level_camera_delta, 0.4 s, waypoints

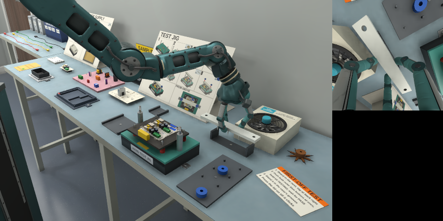R 203 485 823, 0 100 0, -96 0 29, 46, tips 0 -33 154, 24 14 154, -29 17 153. Base. Camera 567, 0 46 89, 100 1 0

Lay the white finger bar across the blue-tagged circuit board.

R354440488500500500485t500504499i486492494m506497499 B500500500
